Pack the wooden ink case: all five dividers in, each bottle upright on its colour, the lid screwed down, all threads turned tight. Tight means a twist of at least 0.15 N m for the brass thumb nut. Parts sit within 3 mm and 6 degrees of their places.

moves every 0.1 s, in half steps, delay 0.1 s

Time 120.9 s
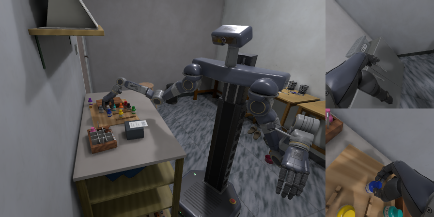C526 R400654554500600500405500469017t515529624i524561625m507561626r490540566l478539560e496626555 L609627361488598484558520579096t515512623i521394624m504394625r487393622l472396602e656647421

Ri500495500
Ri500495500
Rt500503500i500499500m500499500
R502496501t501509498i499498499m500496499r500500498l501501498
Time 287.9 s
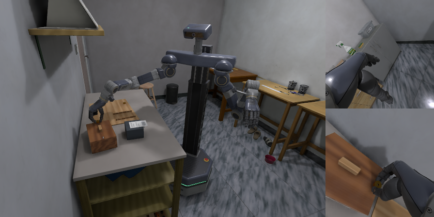C526 R398646496500600500412500453014t522531625i520562625m504558625r490541563l478540556e445609583 L624627469494598481529520594096t515512623i521394624m504394625r487393622l472396602e648647542

Rt500497500i500504500m496501501
Rt500496500i501505500m496503500
Rt498496500i503503500m498504500
Rt492497500i507499500m504506500
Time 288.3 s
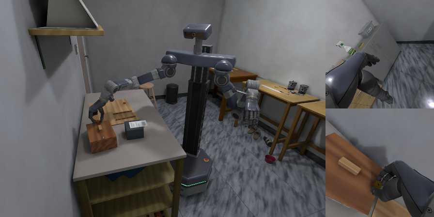C526 R398646496500600500412500453022t522527624i520567625m499561625r490541563l478540556e445609584 L624627469494598481529520594096t515512623i521394624m504394625r487393622l472396602e648647542

Rt487499500i510494500m509507500
Rt486501500i510492500m512506500
Rt492504500i505493500m508502500
Rt500511499i499492499m503495499
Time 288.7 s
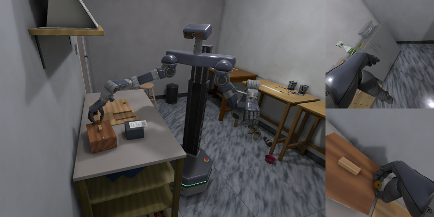C526 R398646496500600500412500453022t507527624i532560625m511568626r490541563l478540556e445609583 L624627469494598481529520594096t515512623i521394624m504394625r487393622l472396602e648647542

Rt506519496i494490497m499489497
Rt508520495i493490497m497488497
Rt511516496i495493498m497489496
Rt511516495i495494498m497489496
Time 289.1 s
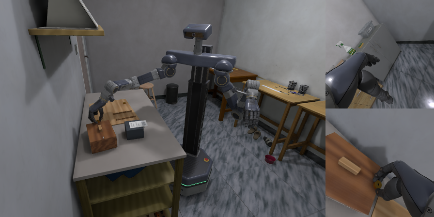C526 R398646496500600500412500453013t509532625i529556625m511563625r490541563l478540556e445609584 L624627469494598481529520594096t515512623i521394624m504394625r487393622l472396602e648647542

Rt511517494i495494497m497489496
Rt509518494i494494497m496489496
Rt508519493i494493496m495489496
Rt507520493i494493496
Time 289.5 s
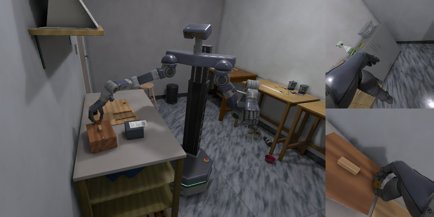C526 R398646497500600500412500453015t516530625i525560625m508560625r490541563l478540556e445609584 L624627469494598481529520594096t515512623i521394624m504394625r487393622l472396602e648647542

Rt506521493i494492496m497489497
Rm498489497
Ri497491497
Rt501499500i499502500m496502501
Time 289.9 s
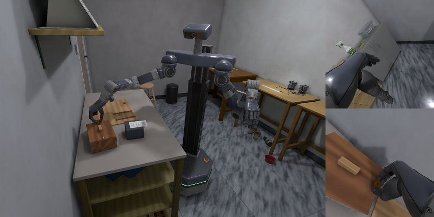C526 R398646497500600500412500453013t522531624i519563625m503556625r490541563l478540556e445609584 L624627469494598481529520594096t515512623i521394624m504394625r487393622l472396602e648647542

R503498500t501496500i501505500m495505501
Rt499495500i502504500
Rt495496500i506501500m501506500
Rt489498500i510496500m508507500
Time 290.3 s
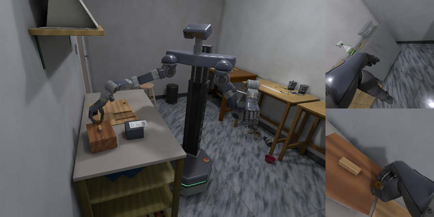C526 R398646496500600500412500452023t520527625i521567625m499561626r490541563l478540556e445609583 L624627469494598481529520594096t515512623i521394624m504394625r487393622l472396602e648647542

Rt486500500i511493500m512507500
Rt489503500i507493500m510504500
Rt497508499i501492499m505497499
Rt504516497i495490498m500491498
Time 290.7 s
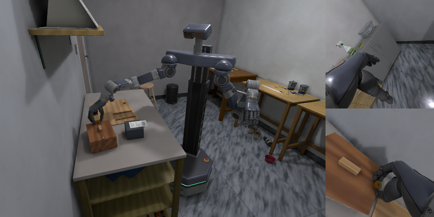C526 R398646496500600500412500453019t507529624i532558625m512567626r490541563l478540556e445609583 L624627469494598481529520594096t515512623i521394624m504394625r487393622l472396602e648647542

Rt508520495i493489497m497487497
Rt511517496i494493498m497488496
Ri495494498
hold
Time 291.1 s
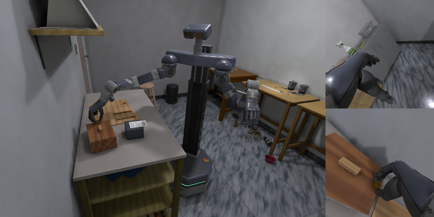C526 R398646496500600500412500453013t510531625i528556625m511563625r490541563l478540556e445609584 L624627469494598481529520594096t515512623i521394624m504394625r487393622l472396602e648647542

Rt509517495i496494497
hold
Rt509518494m497489496
Ri496493497m496489496
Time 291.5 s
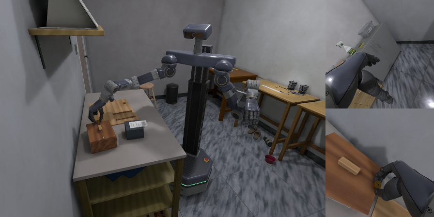C526 R398646496500600500412500453015t512531625i527558625m511563625r490541563l478540556e445609584 L624627469494598481529520594096t515512623i521394624m504394625r487393622l472396602e648647542

hold
Ri496493497
Rt502518494i497492497m499492497
Rt499508497i499497498m499498498
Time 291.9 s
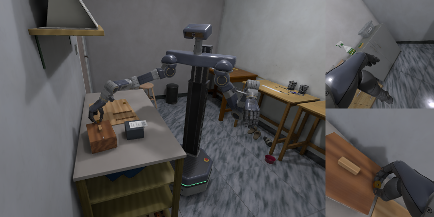C526 R398646496500600500412500453015t514530625i526559625m509562625r490541563l478540556e445609584 L624627469494598481529520594096t515512623i521394624m504394625r487393622l472396602e648647542

Rt497497499i502502500m498504500
Rt498496500i503504500m498504500
Rt500496500i502504500m498503500
Rt502498500i500503500m497501500
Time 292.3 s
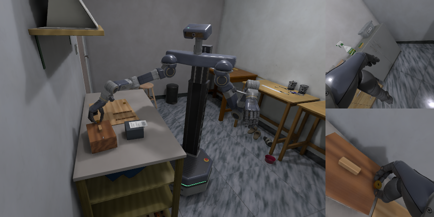C526 R398646496500600500412500453023t512527624i529563625m507566625r490541563l478540556e445609583 L624627469494598481529520594096t515512623i521394624m504394625r487393622l472396602e648647542

Rt503499500i498502500m497499500
Rt503499500i497502500m497499500
Rt499500500i499501500m501501500
Rt500499500i497503501m502503500r500500502l500500502
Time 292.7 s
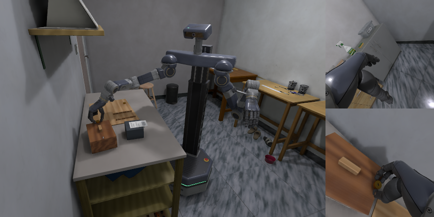C526 R398646496500600500412500453025t515526624i526565625m504566625r490541563l478540556e445609584 L624627469494598481529520594096t515512623i521394624m504394625r487393622l472396602e648647542

Ri498503501r500499503
Rt501504500i498497500m501496500l500499503
Rt501505500i499494500r500500502
Rt501505500
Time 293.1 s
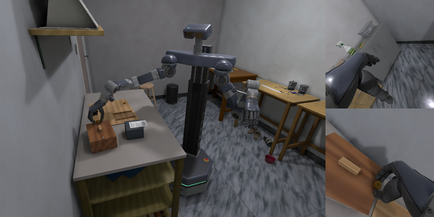C526 R398646496500600500412500453021t515528624i524564625m506564625r490540566l478539559e445609584 L624627469494598481529520594096t515512623i521394624m504394625r487393622l472396602e648647542

Rt500504500i500495500m500495500
Rt500499500i500499500m500495500
Rt500501500i500498500m500499500
Rt501508498i499496498m500498498r500500499l501500499
Rt502515496i499493497m500496497r500500497l501500497
Rt501513496i499494498
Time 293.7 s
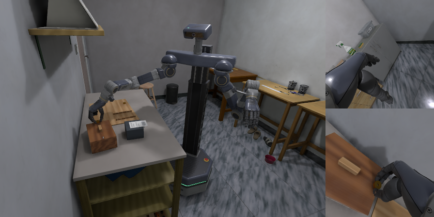C526 R398646496500600500412500453017t515529624i524561625m506562625r490540566l479539559e445609584 L624627469494598481529520594096t515512623i521394624m504394625r487393622l472396602e648647542

Ri499493498m500495498r500500497l501500497
Rr500500497l501501498
Rt501512497r500500497l501501498
Rr500500497l500500498
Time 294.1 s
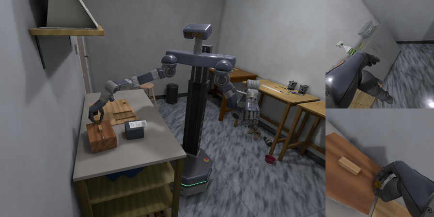C526 R398646496500600500412500453016t515530624i524561625m506562625r490540562l479540555e445609584 L624627469494598481529520594096t515512623i521394624m504394625r487393622l472396602e648647542

Rr500500497l500500498
Rt501513496l500500498
Rr500501497l500501498
Rt501514496i499492498m500494498
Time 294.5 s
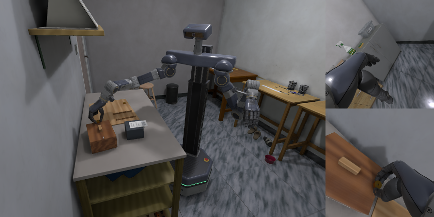C526 R398646496500600500412500453016t515530624i524561625m506561625r491540559l479540553e445609584 L624627469494598481529520594096t515512623i521394624m504394625r487393622l472396602e648647542

Rl500501499
Rr499501499l500501499
Rt501515496
Ri498492497r499502499
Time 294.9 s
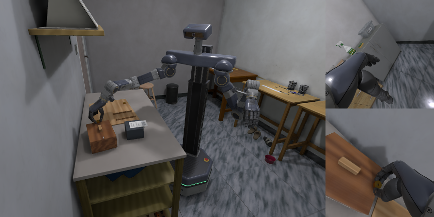C526 R398646496500600500412500453015t515530624i524561626m506561625r490542556l478541551e445609584 L624627469494598481529520594096t515512623i521394624m504394625r487393622l472396602e648647542

hold
Rt502516495
Rm499493497
hold
Ri498491497
Rt501516495m500493497
Rt500501499i501500499m499501499r500499501l500500501
Rt500495500i503504500m498504500r500499502l500499502
Rt499496500i504503500m499505500r500499503
Rt496498500i505500500m502505500l501499502
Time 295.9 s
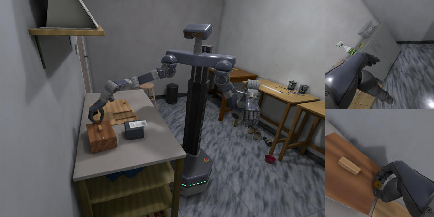C526 R398646496500600500412500453022t514527624i527563625m504565625r490542558l478541552e445609584 L624627469494598481529520594096t515512623i521394624m504394625r487393622l472396602e648647542

Rt493500500i505496500m505503500r500500502l501500502
Rt493501500i504495500m506502500
Rt497505500i501495500m504499500r500500501
Rt503513498i496493499m501493499r500500501l500500501
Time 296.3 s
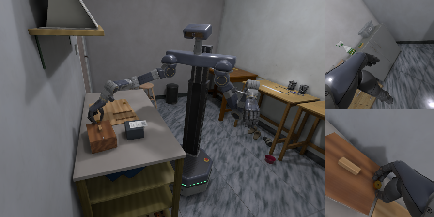C526 R398646496500600500412500453020t507528624i532559625m510567624r490542560l479541554e445609584 L624627469494598481529520594096t515512623i521394624m504394625r487393622l472396602e648647542

Rt507519496i493490497m499488497
Rt511518496i494492498m498487497r500500501
Ri495493498m498488496
Rt510517495m497489496
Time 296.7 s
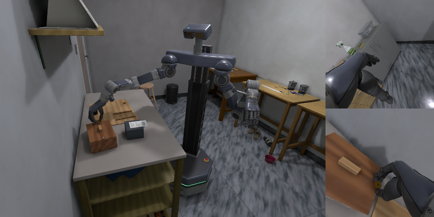C526 R398645496500600500412500453014t511531625i528557626m511562625r490542561l478541555e445609584 L624627469494598481529520594096t515512623i521394624m504394625r487393622l472396602e648647542

Rt509519494i495493497m496489496l501500501
Ri494493496m495489496
Rt507520493i494492496
Rt506520493i494492496m497489496
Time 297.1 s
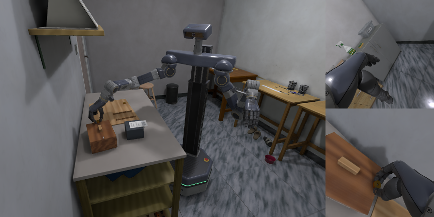C526 R398646497500600500412500453015t516531625i525561626m507560624r490542561l479540556e445609584 L624627469494598481529520594096t515512623i521394624m504394625r487393622l472396602e648647542

Rt505521492i495491496m497489496
hold
Rt501501500i498501500m498500501
Rt501498500i500502500m497502501r500500501
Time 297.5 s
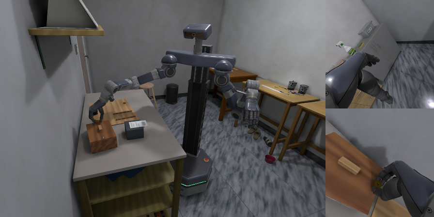C526 R398646497500600500412500453015t520530625i520564626m502558625r490542561l479540556e445609584 L624627469494598481529520594096t515512623i521394624m504394625r487393622l472396602e648647542

Rt501496500i501504500m496504501
Rt500497500i502503500m497504500
Rt495497500i506500500m502505500
Rt490498500i509495500m508506500
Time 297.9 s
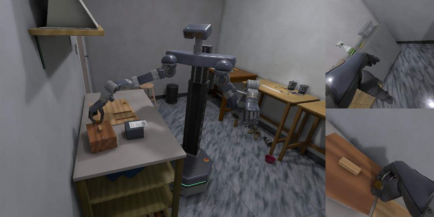C526 R398646496500600500412500453022t520527625i523567626m500562625r490542562l479540556e445609583 L624627469494598481529520594096t515512623i521394624m504394625r487393622l472396602e648647542

Rt488500500i509492500m510506500
Rt491503499i505493499m508503499
Rt498510499i499492499m504496499
Rt504517497i494490498m501490498
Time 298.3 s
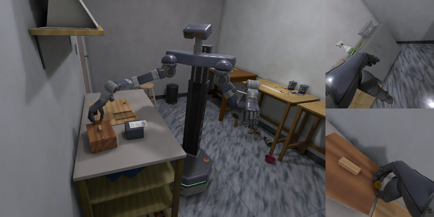C526 R398646496500600500412500453017t508530624i531558625m510566624r490542562l479540556e445609584 L624627469494598481529520594096t515512623i521394624m504394625r487393622l472396602e648647542

Rt507520495i493489497m499488497
Rt511517495i495493497m497488496
Ri495494497
Rt510518494i495494497m496489496
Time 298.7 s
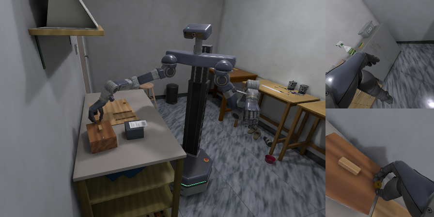C526 R398646496500600500412500453013t511531625i528557625m511562624r490542562l479540556e445609584 L624627469494598481529520594096t515512623i521394624m504394625r487393622l472396602e648647542

Rt509519494i494493497m496489496
Ri494493496m496489496
Rt507520493m496488496
Ri495492496
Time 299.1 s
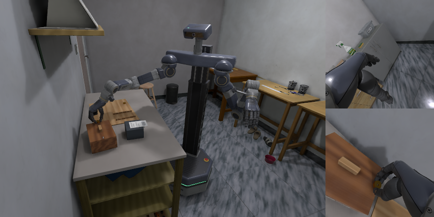C526 R398646496500600500412500453015t516531625i523561625m506560624r490542562l479540556e445609584 L624627469494598481529520594096t515512623i521394624m504394625r487393622l472396602e648647542

Rt505521493i496491497m498489497
Rm500489496
Rt501500499i499502500m498500500
Rt501496500i501504500m496503501
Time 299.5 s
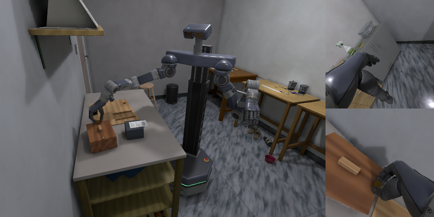C526 R398646496500600500412500453014t521531625i520563626m503557625r490542562l479540556e445609584 L624627469494598481529520594096t515512623i521394624m504394625r487393622l472396602e648647542

Rm496504500
Rt497497500i504501500m500505500
Rt492498500i508497500m505506500
Rt488499500i510494500m510507500
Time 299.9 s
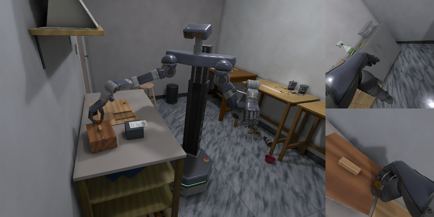C526 R398646496500600500412500453023t518527625i525565626m502563625r490542562l479540556e445609583 L624627469494598481529520594096t515512623i521394624m504394625r487393622l472396602e648647542

Rt489501500i507493500m509505500
Rt495506499i502493499m506499499
Rt502515497i496491498m502492498
Rt507520495i493489497m499487497
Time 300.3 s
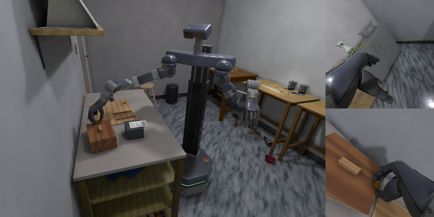C526 R398646496500600500412500453015t508531624i530556625m511565624r490542562l479540556e445609584 L624627469494598481529520594096t515512623i521394624m504394625r487393622l472396602e648647542

Rt511518496i494493498m498488497
hold
Rt510518495i495494497m496489496
Rt509519494m496489496
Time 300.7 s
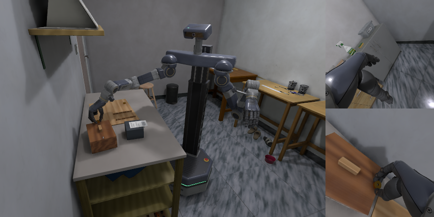C526 R398645496500600500412500453014t512531625i527558626m511563625r490542562l479540556e445609584 L624627469494598481529520594096t515512623i521394624m504394625r487393622l472396602e648647542

Ri495493497m495488496
Rt508520493i494493497
Rm496488496
Rt507521493i495491497m498488496
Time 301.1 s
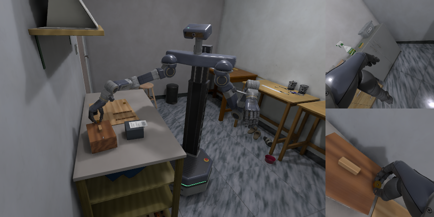C526 R398645496500600500412500453015t517530625i523561626m505561625r490542562l479540556e445609584 L624627469494598481529520594096t515512623i521394624m504394625r487393622l472396602e648647542

Rm499488496
Rt502501499i498501499m498498500
Rt501498499i500504499m496501500
Rt501496499i501505499m496502500
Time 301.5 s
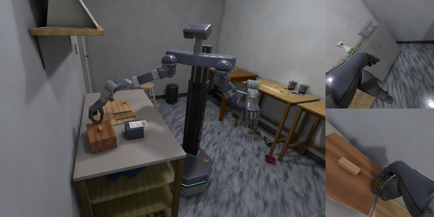C526 R398646496500600500412500453018t521529624i520565625m501559625r490542562l479540556e445609584 L624627469494598481529520594096t515512623i521394624m504394625r487393622l472396602e648647542

Rt498497500i503503500m498504500
Rt493497500i506499500m503506500
Rt489499500i509494500m508507500
Rt488501500i509492500m510505500
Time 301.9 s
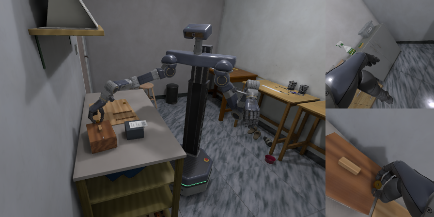C526 R398646496500600500412500453023t513526624i529563625m505566625r490542562l479540556e445609584 L624627469494598481529520594096t515512623i521394624m504394625r487393622l472396602e648647542

Rt493504500i504493500m508501500
Rt499511499i498492499m503494499
Rt505518496i493490497m500489497
Rt507520495i493490497m498488496
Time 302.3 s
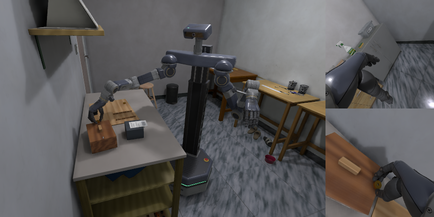C526 R398646496500600500412500453014t508531624i529557625m511564625r490542562l479540556e445609584 L624627469494598481529520594096t515512623i521394624m504394625r487393622l472396602e648647542

Rt510518496i495493498m497488496
Rt511518495
Ri495493497m496488496
Rt509519493
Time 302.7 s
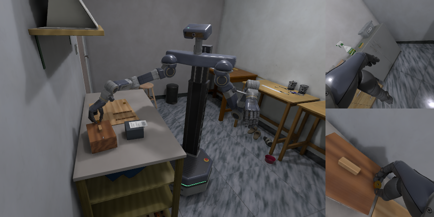C526 R398645496500600500412500453015t513530625i527558626m510563625r490542562l479540556e445609584 L624627469494598481529520594096t515512623i521394624m504394625r487393622l472396602e648647542

Rt508520493i494493496m496488495
Ri495492496m496488495
Rt505521493i495492496m496488496
Ri496491497m498488496
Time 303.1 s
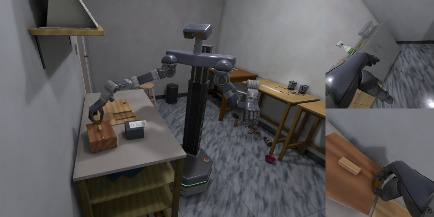C526 R398646496500600500412500453015t520531625i522562625m505560625r490542562l479540556e445609584 L624627469494598481529520594096t515512623i521394624m504394625r487393622l472396602e648647542

Rt502521493m499488496
Rt500499500i499502500m497500500
Rt499496500i501505500m496503500
Rt498495499i502504499m497504500
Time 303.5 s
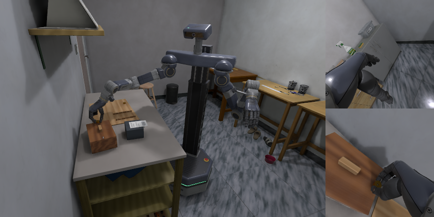C526 R398646496500600500412500453017t522530625i520565626m501559625r490542562l479540556e445609584 L624627469494598481529520594096t515512623i521394624m504394625r487393622l472396602e648647542

Rt494496499i505501499m501506500
Rt490498500i509496500m507507500
Rt487500500i510493500m510506500
Rt490502500i506492500m509503500
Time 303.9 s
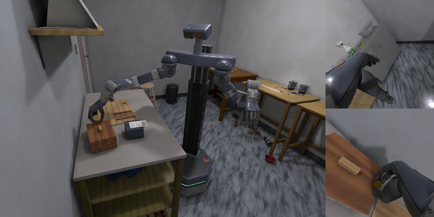C526 R398646496500600500412500453022t510527624i531562625m508567625r490542562l479540556e445609584 L624627469494598481529520594096t515512623i521394624m504394625r487393622l472396602e648647542

Rt497508499i500492499m505497499
Rt504516497i495491498m501491498
Rt507520495i493490497m498488497
Rt510517496i495493498m497488496
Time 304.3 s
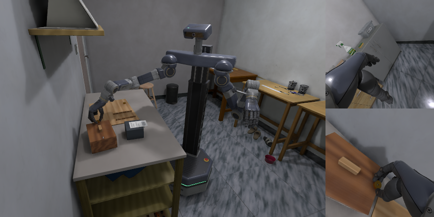C526 R398646496500600500412500453013t508532624i529556625m511563624r490542562l479540556e445609584 L624627469494598481529520594096t515512623i521394624m504394625r487393622l472396602e648647542

Ri495494498m497489496
Rt510518495m497489496
Rt509519494i495493497m496489496
Ri495493497
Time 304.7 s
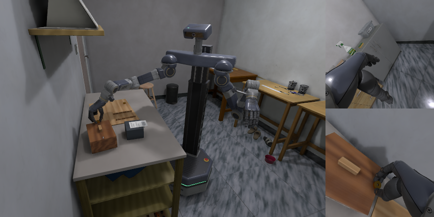C526 R398645496500600500412500453014t513531625i527558626m509562624r490542562l479540556e445609584 L624627469494598481529520594096t515512623i521394624m504394625r487393622l472396602e648647542

Rt508520493i494493496m496489496
Ri494492496m497488496
Rt507521493
Ri497491497m499489496
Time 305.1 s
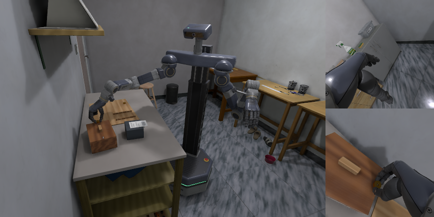C526 R398646496500600500412500453014t518531625i521562625m504558624r490542562l479540556e445609584 L624627469494598481529520594096t515512623i521394624m504394625r487393622l472396602e648647542

Rt502500500i499501500m497499501
Rt502497500i500504500m495502501
Rt502496500i501504500m496503501
Rt499497500i504502500m499505500
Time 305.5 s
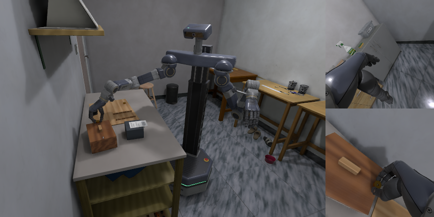C526 R398646496500600500412500453019t521528625i520566625m500559625r490542562l479540556e445609583 L624627469494598481529520594096t515512623i521394624m504394625r487393622l472396602e648647542

Rt493497500i507498500m505506500
Rt488499500i509494500m509507500
Rt488501500i508493500m510505500
Rt494505499i503493499m506500499
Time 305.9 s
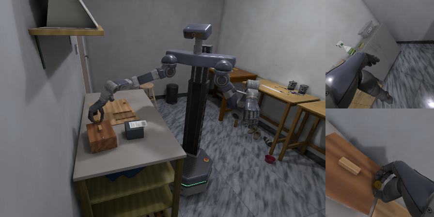C526 R398646496500600500412500453023t510526625i530561626m508567625r490542562l479540556e445609584 L624627469494598481529520594096t515512623i521394624m504394625r487393622l472396602e648647542

Rt501513498i497492499m502493498
Rt506520495i493489497m499488496
Rt510518496i494492498m498488496
hold
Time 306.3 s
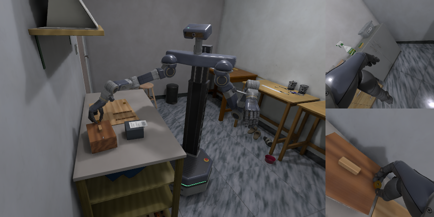C526 R398646496500600500412500453013t510532624i528556625m511563624r490542562l479540556e445609584 L624627469494598481529520594096t515512623i521394624m504394625r487393622l472396602e648647542

Rt510517495i496494497m497489496
Rt509518494i496493497
Ri495493497m496489496
Rt509519494i495493497
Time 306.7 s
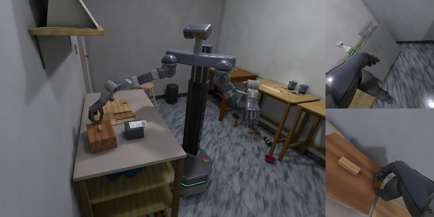C526 R398646496500600500412500453014t512531625i527558626m509562624r490542562l479540556e445609584 L624627469494598481529520594096t515512623i521394624m504394625r487393622l472396602e648647542

Rt508519493i495493496m497489496
Rt508520493i495492496m497488496
Ri496492497
Rt503500500i498501500m498499500
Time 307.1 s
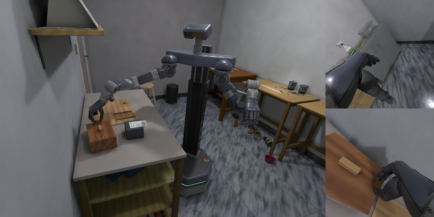C526 R398646496500600500412500452015t515531625i523561625m505560625r490542562l479540556e445609584 L624627469494598481529520594096t515512623i521394624m504394625r487393622l472396602e648647542

Rt502498500i501503500m498502500
Rt502496500i502505500m496503500
Rt501497500i503503500m498503500
Rt497498500i505500500m502504500
